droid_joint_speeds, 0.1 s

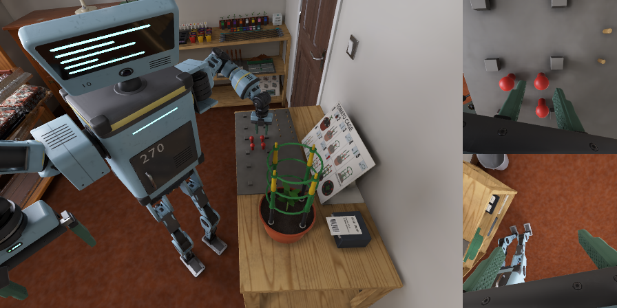R joints -6 135 29 94 134 -94 23, 374 -376 558, 3 0 -100, 0 -100 0, 110. L joints 105 129 -131 121 -114 64 -60, 86 554 80, 0 0 -100, 87 50 0, 42. Torso joints 521. Base. Camera 730 -242 973, -53 45 -72, 71 70 -9

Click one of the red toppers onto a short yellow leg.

[0.00, 0.00, 0.00, 0.00, 0.00, 0.00, 0.00, 0.00, 0.10, -0.14, -0.29, -0.20, -0.08, -0.21, 0.04, 0.62, 0.000, 0.000, 0.000, 0.00]
